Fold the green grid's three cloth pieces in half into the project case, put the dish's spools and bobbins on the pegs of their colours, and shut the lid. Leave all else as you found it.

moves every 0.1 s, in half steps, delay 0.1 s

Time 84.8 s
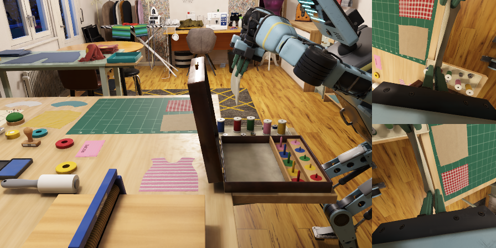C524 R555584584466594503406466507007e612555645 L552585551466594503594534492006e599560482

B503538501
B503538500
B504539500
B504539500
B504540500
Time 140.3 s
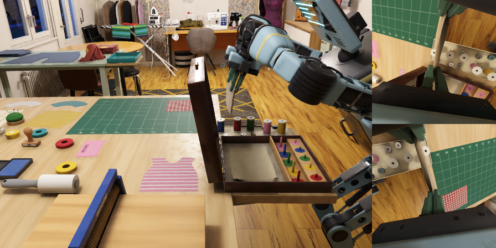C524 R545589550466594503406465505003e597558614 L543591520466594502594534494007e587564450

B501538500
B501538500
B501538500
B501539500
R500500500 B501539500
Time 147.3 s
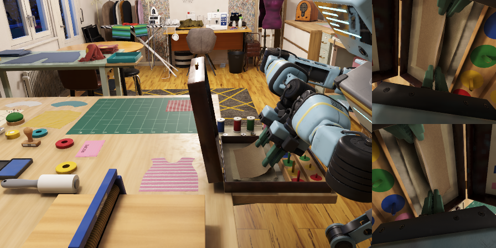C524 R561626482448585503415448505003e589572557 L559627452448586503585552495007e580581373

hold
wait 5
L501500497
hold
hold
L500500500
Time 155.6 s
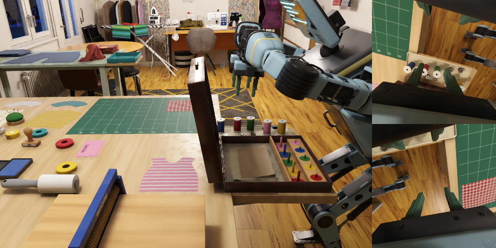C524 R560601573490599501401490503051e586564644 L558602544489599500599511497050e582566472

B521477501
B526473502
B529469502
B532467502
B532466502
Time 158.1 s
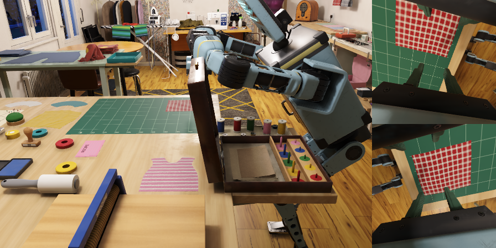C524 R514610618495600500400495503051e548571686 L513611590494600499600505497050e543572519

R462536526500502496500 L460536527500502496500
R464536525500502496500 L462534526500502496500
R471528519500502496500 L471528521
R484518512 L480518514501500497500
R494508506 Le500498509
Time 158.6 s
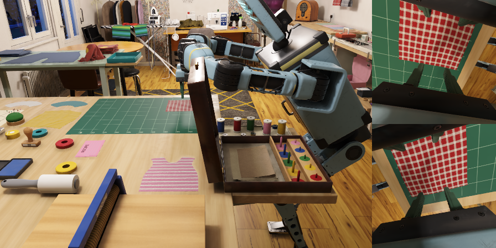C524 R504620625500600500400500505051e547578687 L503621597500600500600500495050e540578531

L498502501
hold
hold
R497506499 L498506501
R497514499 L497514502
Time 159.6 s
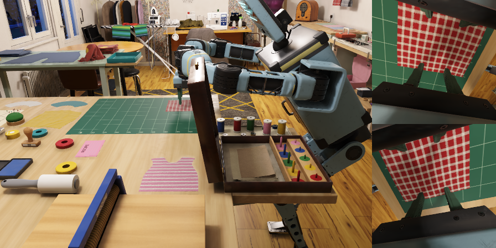C524 R502628626500600500400500506051e546581688 L500629598501600500600499495050e540581532

R498518501 L496518500
R500508500
L500504500
hold
hold
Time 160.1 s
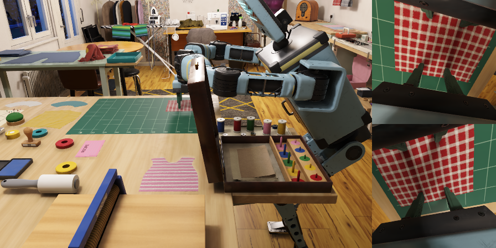C524 R502632626500600500400500506051e546583688 L499633598500600500600500494050e539584532

hold
R500500500
R500502500 L500500500
R500504500 L500504500
R500506500 L500508500
R500508500 L500508500
R500508500 L500508500
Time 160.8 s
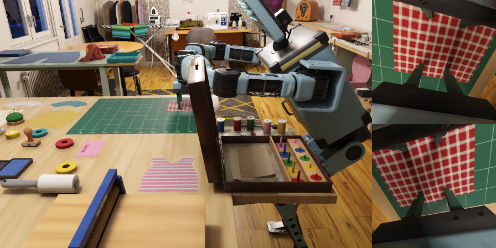C524 R502633626500600500400500506051e546584688 L499634598500600500600500494050e539585532

R500508500 L500508500
R500510500
L500510500
hold
R500508500 L500508500
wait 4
R500508500500500500491 L500508500500500500492
hold
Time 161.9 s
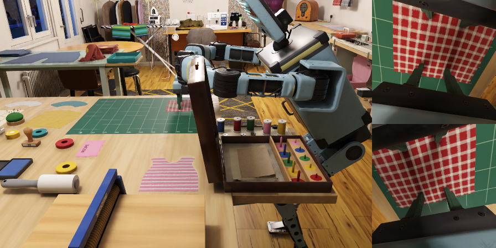C524 R502633626500600500400500506050e546584688 L499635598499600500600501494049e539585532

hold
hold
R498510501502500499492 L498508501499500498492
hold
R498508501 L500508500500500500500
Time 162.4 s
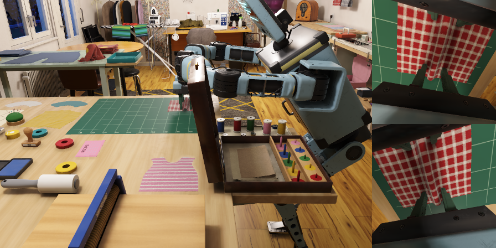C524 R502633626500600500400500506034e546584688 L499635598500600500600500494034e539585532

hold
R498508501500500500492 L500510500500500500492
hold
L497508499
R498510501
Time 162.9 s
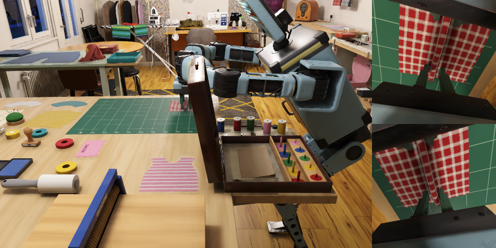C524 R502633626500600500400500506026e546584688 L500635598499600500600501494026e539585532

R498510501502500499492 L499508498500500500492
hold
R500508500 L497510499
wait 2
R498510501
hold
L498508501
R498508501
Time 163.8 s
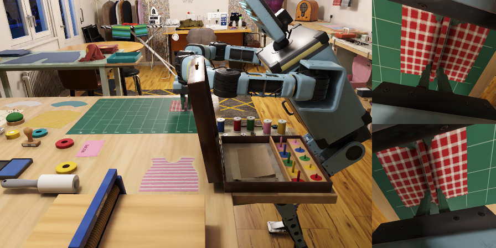C524 R502633626500600500400500506018e546584688 L500635598499600500600501494018e539585532

hold
hold
L497510499
R498510501
hold
L497508499
hold
hold
R498508501 L498510501
hold
hold
R498510501
L497508499
hold
hold
R498508501 L498510501
hold
hold
R498510501
L497508499
hold
hold
R498508501 L500510500
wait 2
R498510501500500500492 L497510499499500498492
hold
L500508500
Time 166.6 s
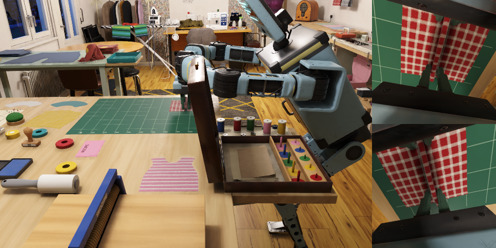C524 R502633626500600500400500506010e546584688 L499635598500600499600500495010e539585532

hold
R500508500 L500510500
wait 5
R498510501 L500508500
hold
L500510500
R498508501
hold
hold
hold
R500510500
hold
hold
R498508501
hold
L500508500
hold
R500510500 L500510500
hold
hold
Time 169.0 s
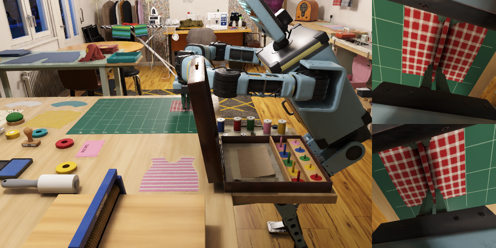C524 R502633626500600500400500506009e546584688 L499635598499600499600501495010e539585532

R498508501
hold
hold
hold
R500510500 L500508500
hold
L500510500
hold
R498508501
hold
hold
hold
R500510500
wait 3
R498508501
L500508500
hold
L500510500
R500510500
hold
hold
R498508501502500499495 L500510500502500499495
R498508501502500499495 L500510500502500499495
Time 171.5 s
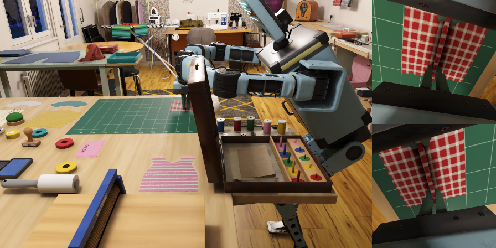C524 R502633626500600500400500506008e546584688 L500635598499600500600501495006e539585532

hold
R501510502
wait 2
R498508501
hold
L497508499
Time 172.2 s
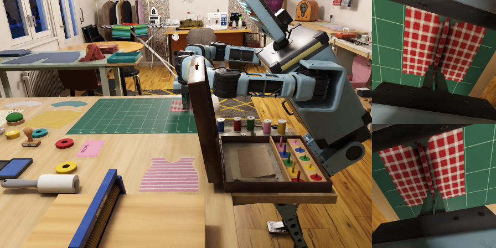C524 R502633626500600500400500506006e546584688 L500635598499600500600501495006e539585532

hold
L500508500
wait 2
R500504500 L500504500
R498500501 L500498500
R498490501 L500488500
R501478502 L500478500
R501468502 L500470500
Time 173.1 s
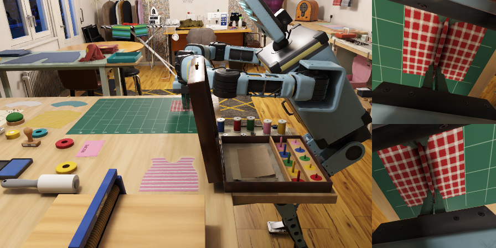C524 R501632626500600500400500506006e546583688 L499633598500600500600500495006e539584532

R500466500 L500466500
R499464498 L500464500
R500466500 L500466500
R500464500 L500464500
R500464500 L500464500
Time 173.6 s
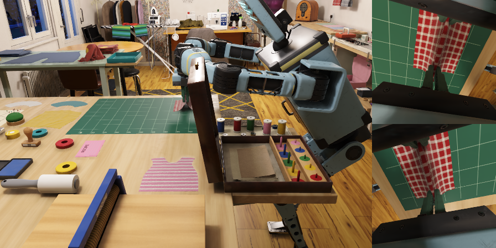C524 R502623626500600500400500506006e546580687 L499624598500600500600500495006e540580533

R500466500 L500466500
R500466500e504478495 L500466500e502474508
R499464498e503478494 L499466498
R500466496e501482490 L501464495498500501500
R501466493500500504500e504480495 L502468492499500505500
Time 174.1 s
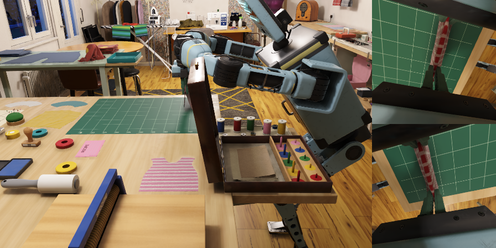C524 R502612625500600500400500505006e547574685 L499613597500600500600500495006e541573534

R501466490500500509500 L502468492501500511500
R502468487501500513500 L503468489501500513500
R501468486500498516500 L503466485499498514500
R501468486500498516500 L504468484500498516500
R500468484500498516500 L504470484502498515500
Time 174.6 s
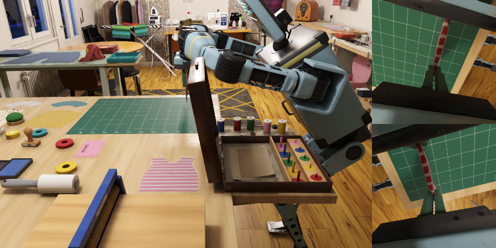C524 R502604623491600501401491505006e548569684 L500605595490599500599510495006e542569530

R501470481500498516500 L503470482502500515500
R502470483500498516500 L503470482501500513500
R502468483500498516500 L504470484499498514500
R503470485502498515500 L504470484500498516500
R501472486501500513500e508476493 L505474485501500513500
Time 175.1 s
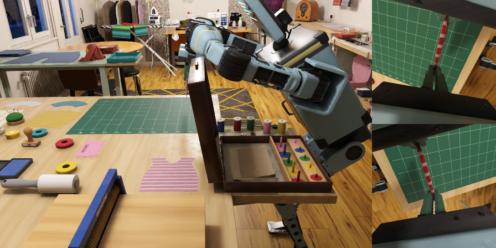C524 R502595618475597500403475503006e549564683 L501597590475597500597525497006e545565522

R500476488500500512500 L502476487501498511500
R500484491499498507500 L502484492499498507500
R500490496500498504500 L501490495499500505500
hold
R502498499
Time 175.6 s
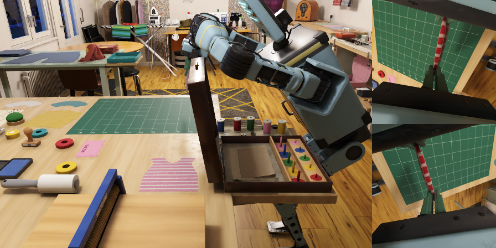C524 R503589615466594501406466502006e551560682 L502591587466594500594534497006e547562518

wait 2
L500500500
B497502500
B490507499
B481514497
B472521496
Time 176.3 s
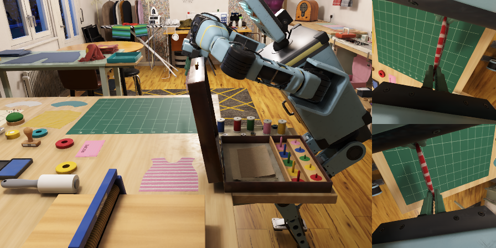C524 R504590614467594501406467502006e552560681 L503591586466594500594534497006e549562517

B464526495
B458530494
B455533494
B454534494
B456533494
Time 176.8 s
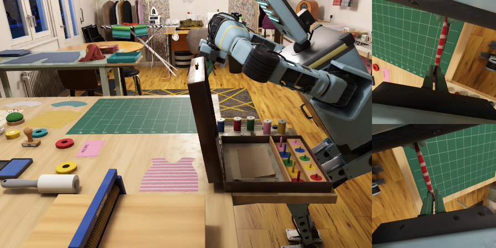C524 R525589602466594501406466504006e574560668 L523591574466594501594534495006e567562504

R498502501 B459531494
B463527495
B469522496
B478516497
B487509498
